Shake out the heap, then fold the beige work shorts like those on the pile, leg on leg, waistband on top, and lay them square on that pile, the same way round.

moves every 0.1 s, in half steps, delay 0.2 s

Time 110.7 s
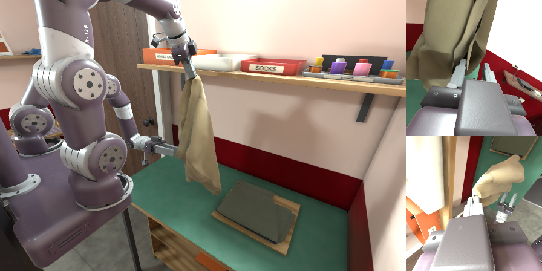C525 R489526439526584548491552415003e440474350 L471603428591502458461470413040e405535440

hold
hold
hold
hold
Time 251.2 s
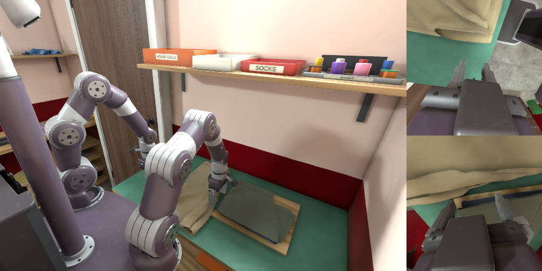C525 R518665425500600500556500583094e496553385 L441645434500600500443501418040e411530406

R509462491
R507462493
R505464493
R506466495
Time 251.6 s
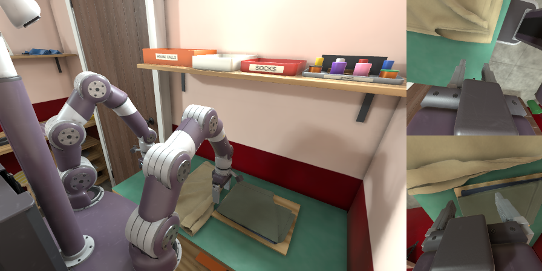C525 R521657422500600500556500583094e496548380 L441645434500600500443501418040e411530406

R504468496498502500500
R502468496
R500470496
R500472498
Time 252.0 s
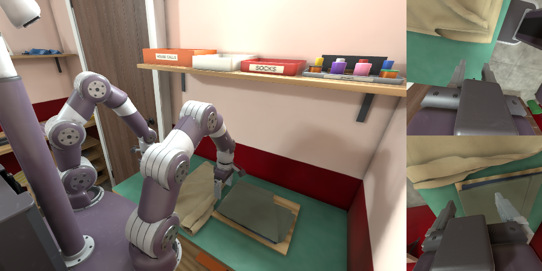C525 R523650422500600500556500583094e495545377 L441645434500600500443501418040e411530406

R500482498
hold
hold
hold
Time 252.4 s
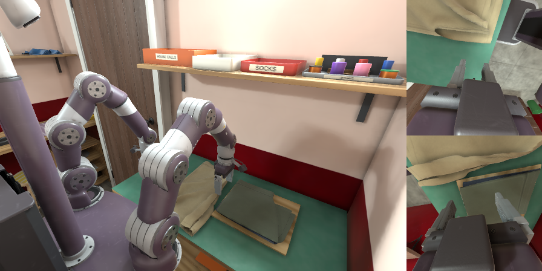C525 R523644421500600500557500582094e494542375 L441645434500600500443501418040e411530406

hold
L502500504500492500503
L507500509498484500505
L511500513498480500500
L514498515498480498500
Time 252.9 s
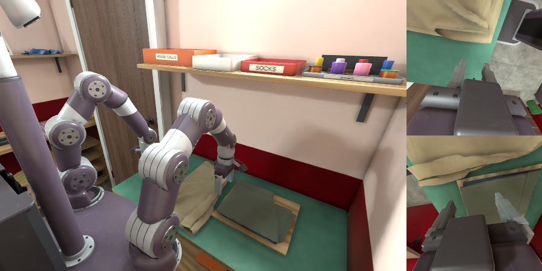C525 R523644421500600500557500582094e494542375 L441645434500600500445501416043e411530407

L512498515498478498500
L512500515500476498504
L514502515498476498500
L516502516498474498500
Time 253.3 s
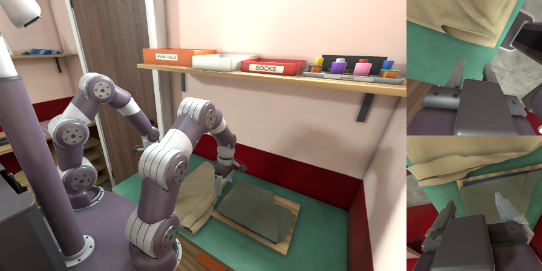C525 R523645421500600500557500582094e494542375 L444645438501600499458499409045e413531409

L516502518498472498500
L518502520498470498504
L520504520498468498500
L520506520498466498503
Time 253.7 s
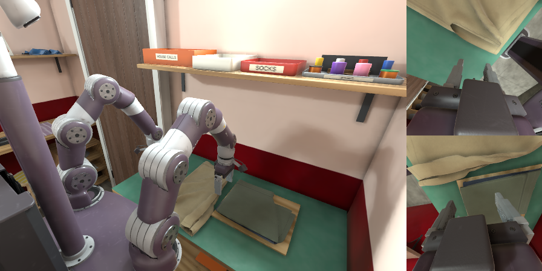C525 R523645421500600500557500582094e494542375 L447646441502600497477498403049e416533413

L520506522498464498500
L520506522498464498500
L520508522498464496500
L520508522498462496504
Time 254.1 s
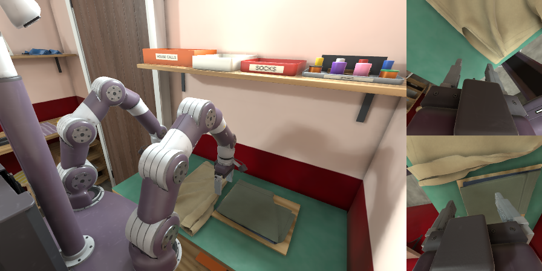C525 R523645421500600500557500582094e494542375 L452647446504600496502496400056e419536417

L520510522498462498500
L520510520498464498500
L518516518496464498500
L518520518496466498500
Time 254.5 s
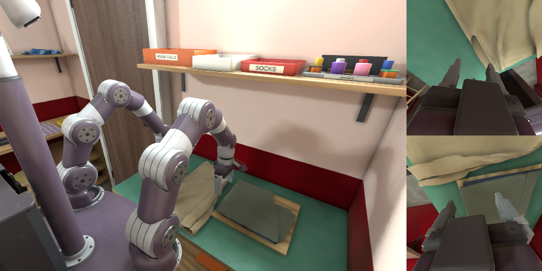C525 R523644421500600500557500582094e494542375 L457649451506600495530493405060e422539421

L518524516496468498500
L518528516496470498500
L514530515496472498500
L513532513496472498500
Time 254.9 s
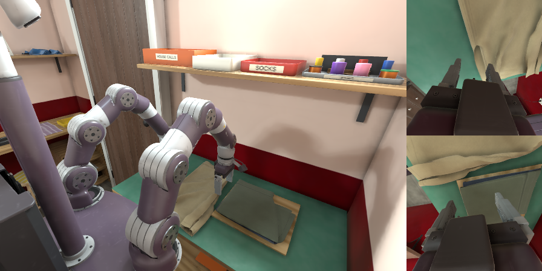C525 R523645421500600500557500582094e494542375 L461654456508599493553490416060e425544426

L511532511496474498500
L511530511498476498500
L511528511498480498500
L511526509498480498500
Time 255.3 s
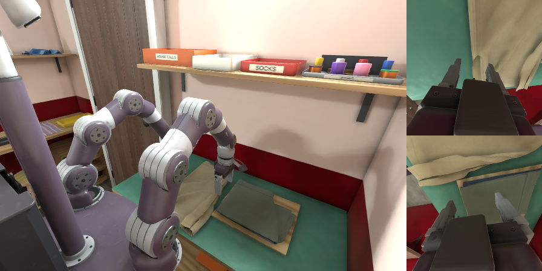C525 R523645421500600500557500582094e494542375 L464661459510599491569487429060e429550430

L509526507498480498500
L507524507498482498500
L504514504
hold
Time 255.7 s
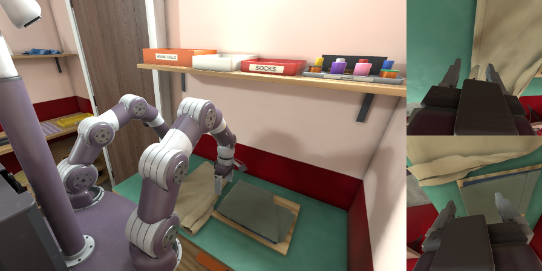C525 R523645421500600500557500582094e494542375 L466667461512599491579485441060e431555434

hold
hold
hold
hold
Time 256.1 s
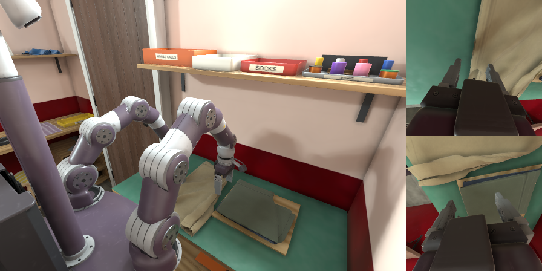C525 R523645421500600500557500582094e494542375 L467669462513599491582485444060e432557435

L502502498
L504506496
L506508495
L506506495
L505506493
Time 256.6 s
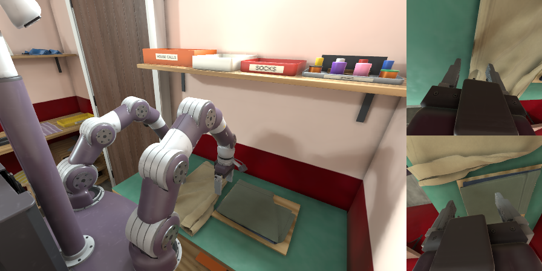C525 R523645421500600499557500582094e494542375 L468670461513599491582485444060e432557435

L505506493
L504508496
L502510498
L500510500
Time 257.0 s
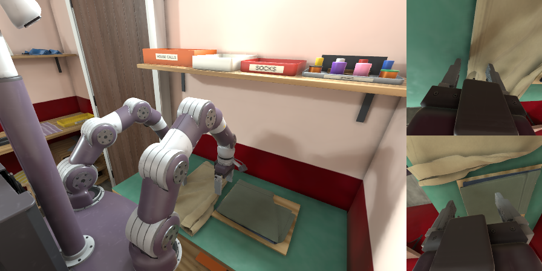C525 R523645421500600499557500582094e494542375 L469672460512599491582485444060e434559435

L500510500
L500510498
L498510498
L498508498
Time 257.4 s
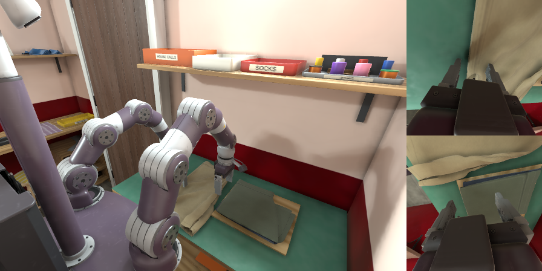C525 R523645421500600500557500582094e494542375 L470674460512599491582485444060e434560435

L498510498
L500510498
L500498498
hold
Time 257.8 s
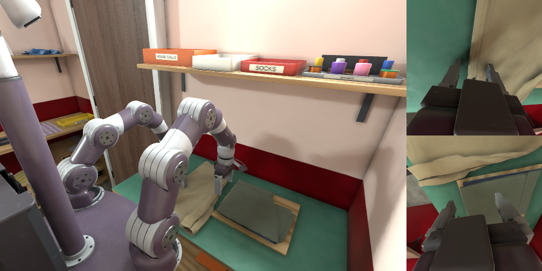C525 R523644421500600500557500582094e494542375 L469676460513599491582485444060e435562436

hold
L498498498
hold
hold
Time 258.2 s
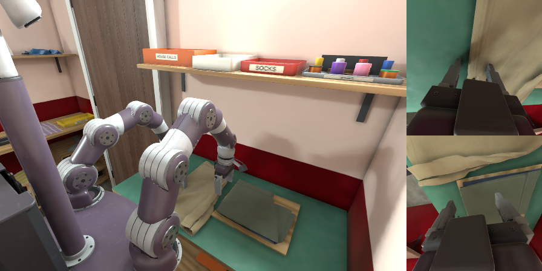C525 R523645421500600499557501582094e494542375 L470676460512599491582485444060e435562436

hold
L500502498
L500504498500500500490
L502504498
L504502496500500500490
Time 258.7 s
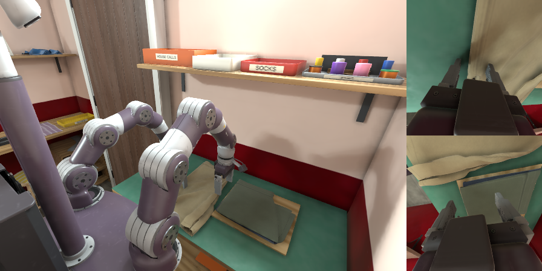C525 R523644421500600500557500582094e494542375 L469676460512599491582485444057e435562436

L505502493
L505500493500500498490
L507502493
L506500495500498498490
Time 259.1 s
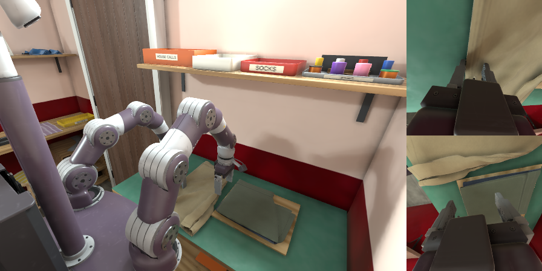C525 R523645421500600499557500582094e494542375 L470677460512599491582485444030e436562436

L506502495
L506502495500500500490
L507502493
L507506491500500500493
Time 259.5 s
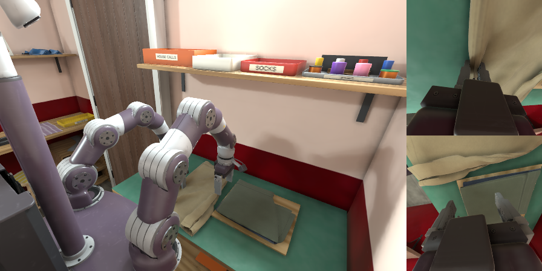C525 R523644421500600499557500582094e494542375 L471677459513599491582484445014e436562435

L507504493500500500493
L505506491
L505506491
hold
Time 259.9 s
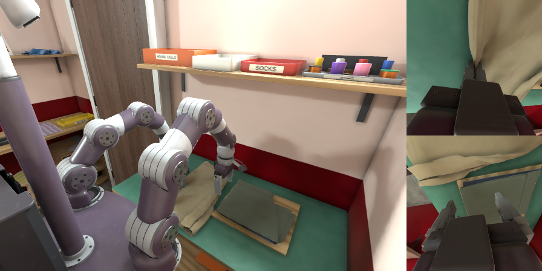C525 R523644421500600499557500582094e494542375 L473676459513599492582485445007e437562435

L499504492
hold
hold
hold
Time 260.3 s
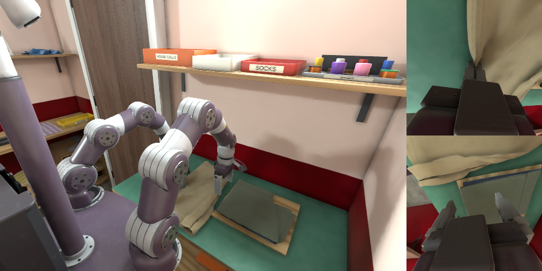C525 R523645421500600499557500582094e494542375 L473676458513599492582485445007e437562434

R490500501 L496502496
R480504504 L492498499
R475506507 L490496501498500500500
R473506509 L488496503
R469506511 L485496508498502500500
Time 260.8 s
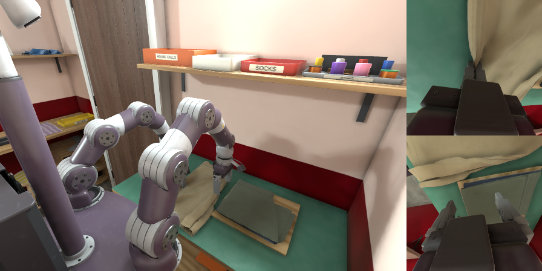C525 R521645422500600499557500582094e493542376 L473676458513599492582485445007e437562434

R463508512 L483496508
R459508512 L481496510
R459508514 L481498510
R457510514 L479498512
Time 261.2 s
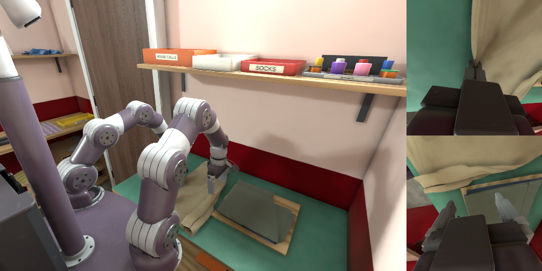C525 R515647424500600499557500582094e491543377 L470675460513599490581484444007e435562436

R455510515502500500500 L479498512
R455510515 L479498512
R457510514 L479498512
R459510512 L479498510
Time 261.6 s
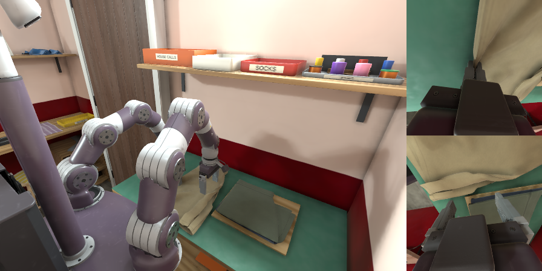C525 R506649427500600500557500582094e487543380 L467675462513599490581484444007e433561437

R463508512 L481498510
R467506511 L483498510
R471506509 L485498508
R475504507 L486498505
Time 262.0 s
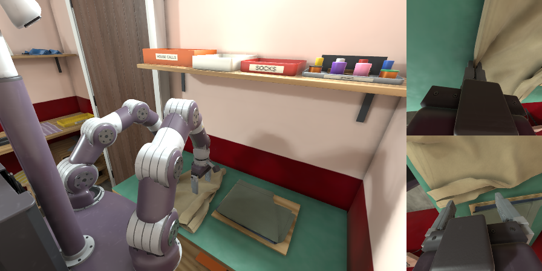C525 R497652430501600500557500582094e483545382 L463675465513599490581483444007e430561439

R479504506 L486498505
R486502503
hold
hold
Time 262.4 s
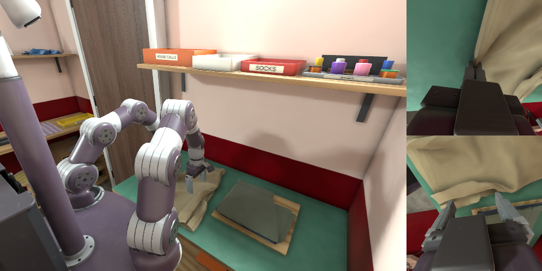C525 R492653432500600500557500582094e480545384 L460675466513599490581483444007e429561440

hold
hold
hold
R490506503
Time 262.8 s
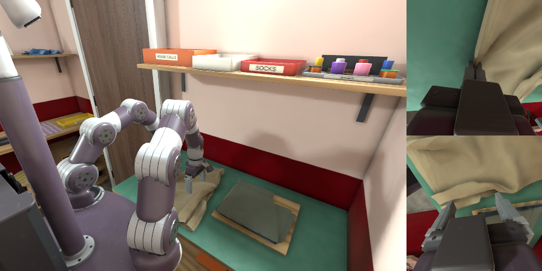C525 R491653433500600500557500582094e480546384 L460675466513599490581484444007e429561440

R481514508
R475520513
R473524515
R473532513502498502500
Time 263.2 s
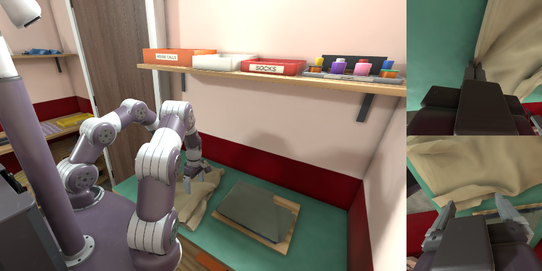C525 R489655434500600500557500582094e479547386 L460675466513599490581484444007e429561440

R475536511
R479538508
R482540504
R488538501
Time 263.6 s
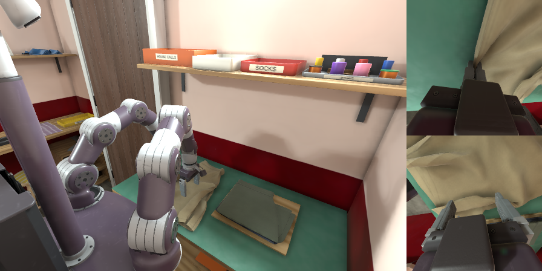C525 R484662436500600500556500583094e477551390 L460675466513599490581484444007e429561440

R492536499
R494532499
R496526498
R498514498
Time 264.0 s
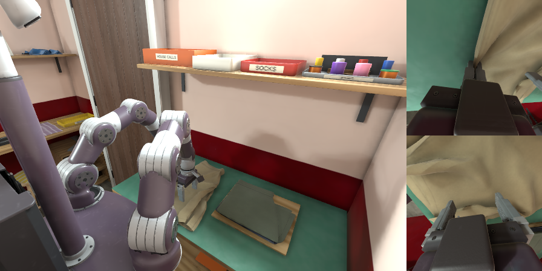C525 R481671437500600500556500583094e476557394 L460675466513599490581484444007e429561440

hold
hold
hold
R506498495
R511500491
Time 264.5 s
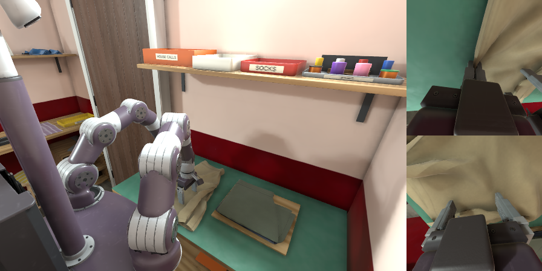C525 R481674437500600500556500583094e476559396 L460675466513599490581484444007e429561440

R517500486
R518500484
R522500482
R524500481
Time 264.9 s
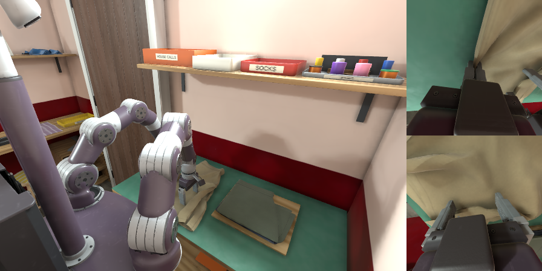C525 R483674436500600501556500583094e478559395 L460675466513599490581484444007e429561440

R526498479
R526498477
R526498477
R524498479
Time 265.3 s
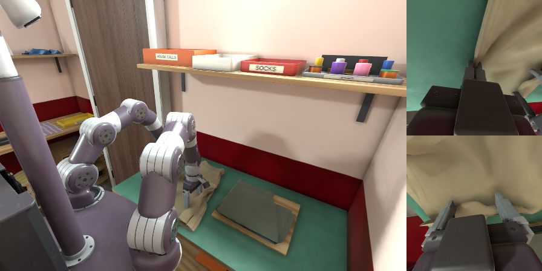C525 R488674432499600501556500583094e481558393 L460675466513599490581484444007e429561440

R522498482
R518498484
R516500484
R515500486
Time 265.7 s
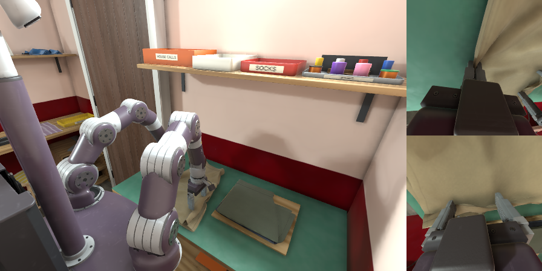C525 R494674428499600501556500583094e484557391 L460675466513599490581484444007e429561440

hold
R502498496
hold
hold
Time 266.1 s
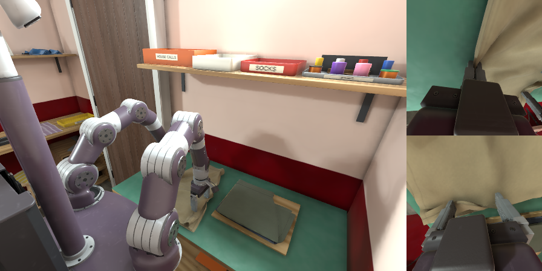C525 R497674426500600501556500583094e486557390 L460675466513599490581484444007e429561440

hold
hold
R503498494
R509498489
R513500485
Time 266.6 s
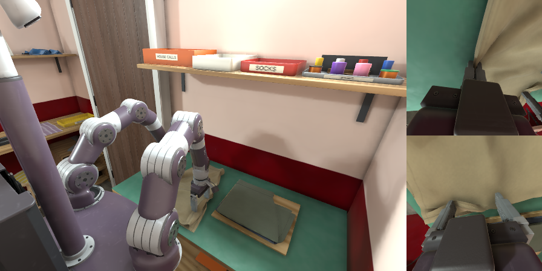C525 R497674425500600501556500583094e486556390 L460675466513599490581484444007e429561440

R514500482498502498500
R518500480
R518500478
R518500478
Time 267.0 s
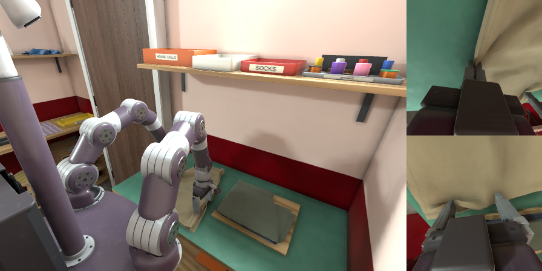C525 R500674422500600500557500582094e488556389 L460675466513599490581484444007e429561440

R516500480
R512500483
R511498485
hold
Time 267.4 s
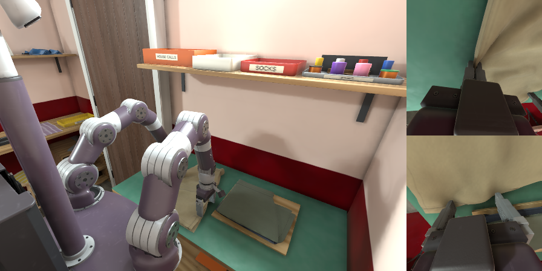C525 R504675418500600500557500582094e490555387 L460675466513599490581484444007e429561440

hold
hold
hold
hold
R502484500500508500497
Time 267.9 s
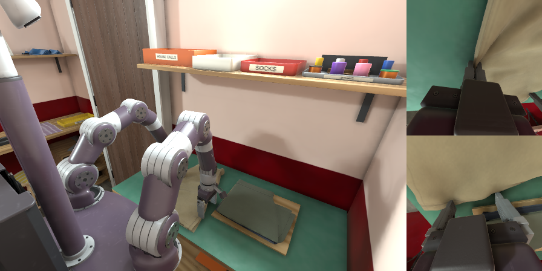C525 R505675417500600499557500582094e491555386 L460675466513599490581484444007e429561440

R502468500502516500495
R502460500502518500500
R502462502500520500500
R502468504500522500500
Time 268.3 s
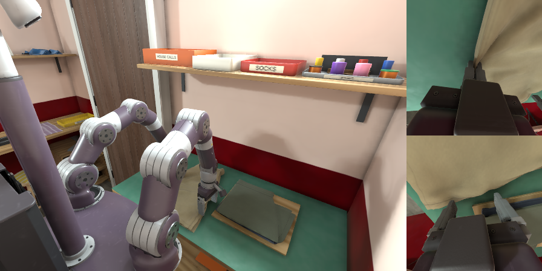C525 R506670417500600500563500578089e491553385 L460675466513599490581484444007e429561440

R503474506500522502496 L498500500
R503476506500524502500
R503476506500526502500
R503474508500528502500
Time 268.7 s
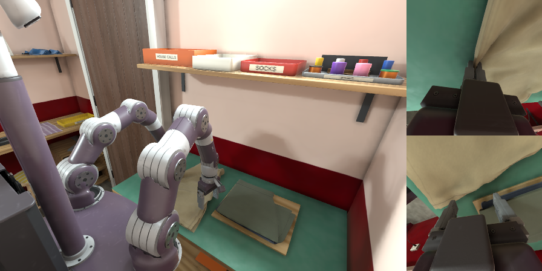C525 R506664418499600500574500567085e490549382 L460675466513599490581484444007e429561440

R503474510500530502495
R503476510500532504500
R503476512500534504500
R503478514500536504500
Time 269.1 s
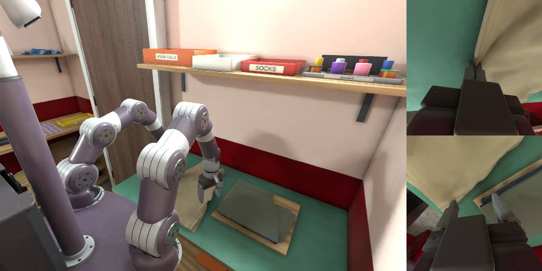C525 R507659420498600501587501549080e490546380 L460675466513599490581484444007e429561440

R503480514500536502496
R503484514502536502500
R504488516502536504500
R503492514500538504500
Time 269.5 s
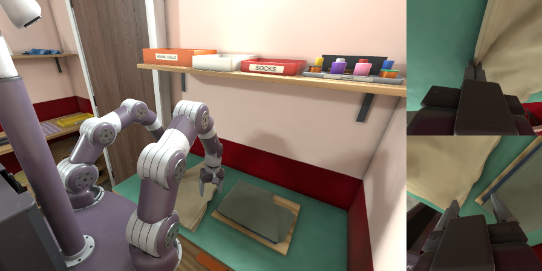C525 R508655424496600502597503524076e490545380 L460675466513599490581484444007e429561440

R503494512500538504495
R501496512500536504500
R501498512501532506500
R499498510501532506500
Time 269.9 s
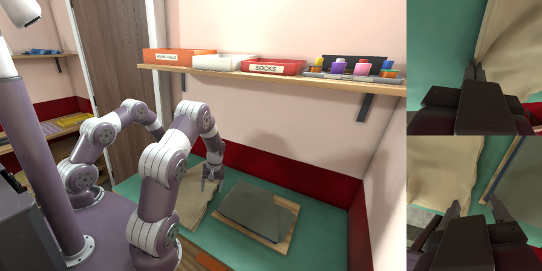C525 R509653427494600504600507497071e491545380 L460675466513599490581484444007e429561440

R499498510500530504496
R499498510500528504500
R499498508501526506500
R499498506500524504500
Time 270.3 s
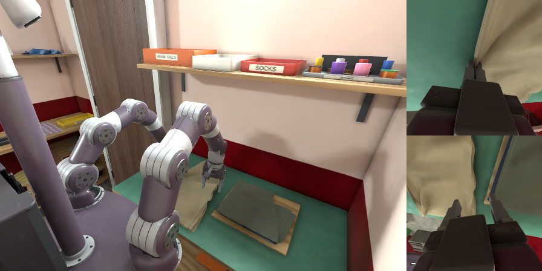C525 R510653429491599506596510474067e492546381 L460675466513599490581484444007e429561440

R499498506500524504495
R499498506500522504500
R499498506500520504500
R499498506500518502500
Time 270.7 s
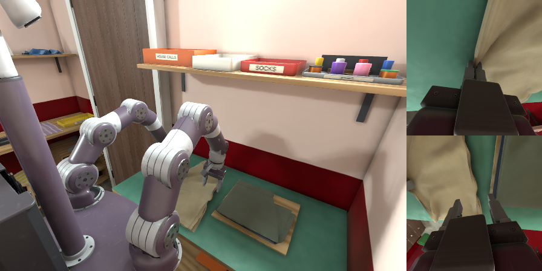C525 R510653431488599508589514456062e493547382 L460675466513599490581484444007e429561440

R499498506500516502500
R498498504500510502500
R498498500500504502497
R498498498500502500497
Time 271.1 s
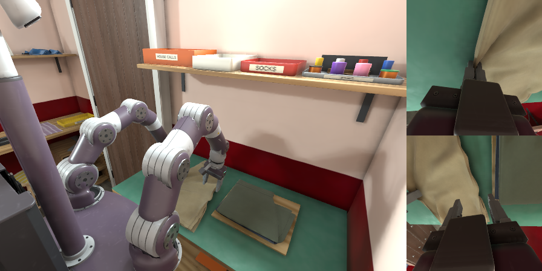C525 R510653433487599509582515445062e494548382 L460675466513599490581484444007e429561440

hold
hold
hold
R498508500500498500503
R496518502500498500505
